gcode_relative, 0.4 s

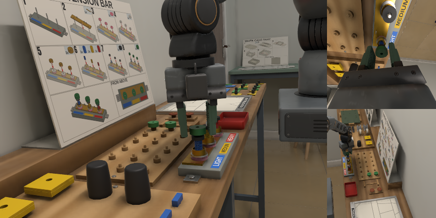R 312 420 69, -1 0 -100, -94 -33 1, 36. Camera 182 906 202, 36 -91 -19, -93 -35 -8

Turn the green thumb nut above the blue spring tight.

G91 G1 X-0.3 Y-0.3 Z-0.5 A0.1 B0.1 C45.2 S36.2
